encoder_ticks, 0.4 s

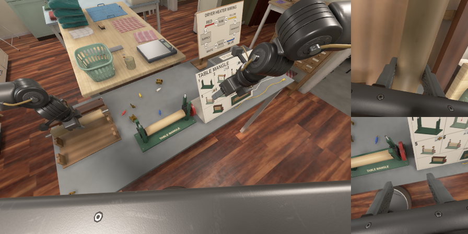R joints 111 42 -102 133 -69 -9 -30, 484 -201 308, 37 21 -91, 50 -87 0, 64. L joints 92 60 -121 104 -56 -23 71, 503 473 100, 27 16 -95, 83 47 31, 45. Torso joints 875. Base. Camera 121 -2 693, 56 -3 -83, -5 -100 0
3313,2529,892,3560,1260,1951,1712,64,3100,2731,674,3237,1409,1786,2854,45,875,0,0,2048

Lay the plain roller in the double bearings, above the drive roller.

3314,2530,892,3563,1260,1951,1714,64,3185,2600,691,3375,1255,1802,3136,35,875,0,0,2048
